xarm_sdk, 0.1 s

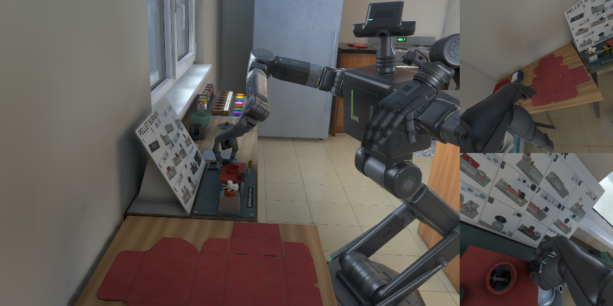R 542 -143 80, 0 1 -100, 80 -60 0, 18, tips 10 30 124, 24 62 125, 6 64 125, -10 43 56, -22 42 51. L 328 429 333, 0 0 -100, -100 0 0, 96, tips 15 12 123, 21 -106 124, 4 -106 125, -13 -107 122, -28 -104 102. Base. Camera 922 1155 630, -27 -89 -36, -96 28 2
right.set_servo_cartesian([542.2, -143.5, 79.7, -179.8, -0.4, 53.4])
right.set_gripper_position(161)
right.move_thumb(9.9, 29.6, 123.9)
right.move_index(24.5, 61.6, 124.8)
right.move_middle(5.7, 64.0, 125.2)
right.move_ring(-10.1, 43.2, 55.8)
right.move_little(-22.0, 42.2, 50.9)
left.set_servo_cartesian([328.1, 429.1, 332.9, 179.9, -0.1, -90.0])
left.set_gripper_position(850)
left.move_thumb(15.0, 12.0, 123.1)
left.move_index(21.1, -105.6, 124.2)
left.move_middle(4.0, -106.2, 125.3)
left.move_ring(-12.6, -106.9, 121.5)
left.move_little(-28.2, -104.4, 102.2)
base.move(0.0, 0.0, 0.0)

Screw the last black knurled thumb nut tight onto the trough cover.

right.set_servo_cartesian([543.1, -145.8, 79.7, -179.8, -0.4, 48.4])
right.set_gripper_position(27)
right.move_thumb(22.3, 57.9, 112.9)
right.move_index(22.0, 51.1, 120.4)
right.move_middle(5.5, 50.5, 119.4)
right.move_ring(-10.1, 42.8, 55.8)
right.move_little(-21.5, 41.8, 51.2)
left.set_servo_cartesian([328.3, 428.9, 333.1, 179.9, -0.2, -90.0])
base.move(0.0, -0.1, 0.0)
